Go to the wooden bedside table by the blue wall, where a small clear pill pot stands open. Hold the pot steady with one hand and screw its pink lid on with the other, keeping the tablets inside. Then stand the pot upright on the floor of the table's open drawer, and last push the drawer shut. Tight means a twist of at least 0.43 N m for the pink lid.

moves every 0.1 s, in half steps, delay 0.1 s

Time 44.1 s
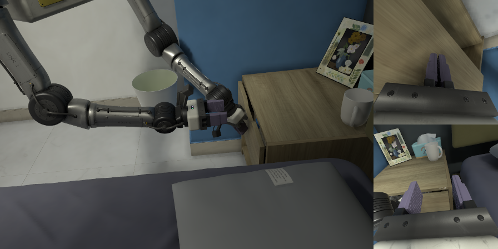C537 R512630439600500504504500400056e388606432 L533683479549587501447529580002e462603530

L544498501
L533498501
hold
hold
hold
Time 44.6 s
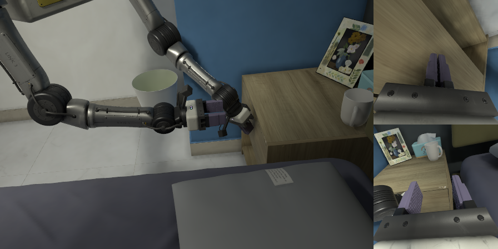C537 R511630438600501504504500400056e388606432 L537683479549587501447529580002e465601528

hold
L519492501499500498540
L502488501499500498540
L469478500499500498540
L432470500499500498540
L403476501500500500540
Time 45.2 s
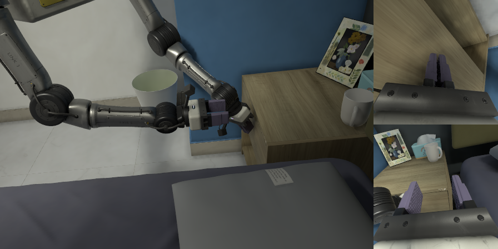C537 R514629438600500504504500400056e388606432 L535680479550587501447530580011e458605534

L402478497501500502535
L429482496e452514529
L462486496e472508520
L488494501e488502509
Le495502503
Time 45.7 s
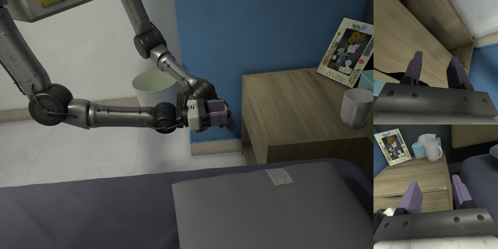C537 R512629438600500504504500400056e388606432 L517675479549587501447529580051e447609540

hold
hold
hold
hold
L502500499
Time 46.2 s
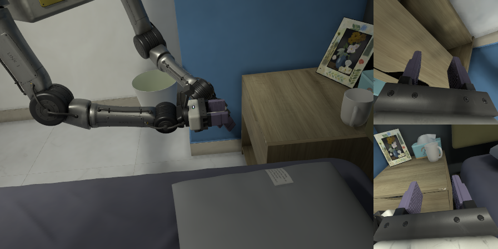C537 R512629438600500504504500400056e388606432 L516675479549587501447529580051e447609540

L502500499
hold
hold
hold
hold
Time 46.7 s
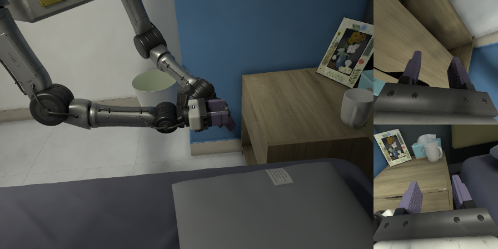C537 R513629438600500504504500400056e388606432 L517675479549587501447529580051e447609540

hold
hold
hold
hold
hold
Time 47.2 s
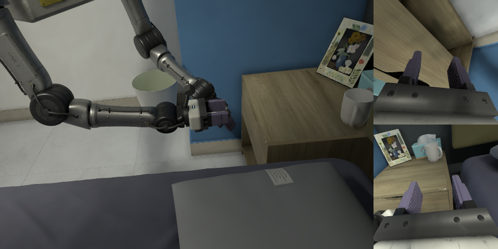C537 R513629438600500504504500400056e388606432 L517675479549587501447529580051e447609540

done
